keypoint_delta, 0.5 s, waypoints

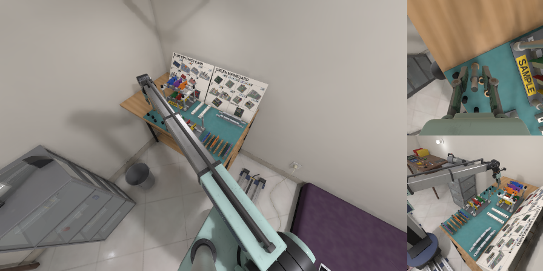R -412 725 828, -16 96 25, 83 0 55, 30. Base. Camera 826, 0 82 57, 100 0 0

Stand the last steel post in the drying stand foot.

R500500500525500517475500484 B500500500
